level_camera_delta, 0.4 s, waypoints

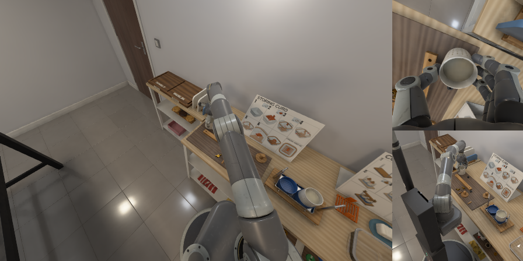R 113 761 693, 0 100 0, 39 0 92, 75, tips 0 -48 176, 30 39 177, 0 50 178, -30 41 178. Base. Camera 835, 0 79 61, 100 0 0

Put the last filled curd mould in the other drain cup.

R513473485500500500485t500528494i500490498m500478497r500486497 B500500500
